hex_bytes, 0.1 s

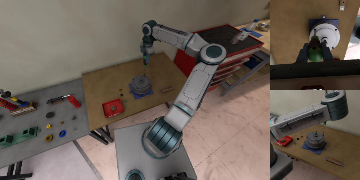R 82 519 629, -1 100 -1, 46 0 -89, 31. Base. Head -12 55. Camera 797, 0 82 57, 100 0 0

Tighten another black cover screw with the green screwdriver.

8088018108057FF56BCDC800800800800800
